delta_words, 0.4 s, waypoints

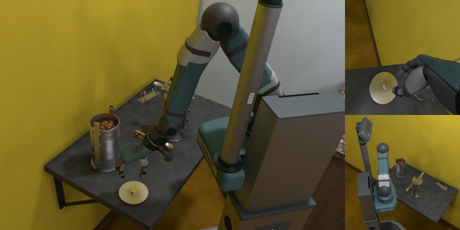R -56 874 795, 1 100 0, -99 1 -14, 40, tips 14 19 125, 21 74 126, 4 74 125. Base. Camera 964, 6 60 80, 100 -9 0

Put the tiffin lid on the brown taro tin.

R right 6 down 22 near 10 ccw 1 close 1t500500500m500500501 B500500500
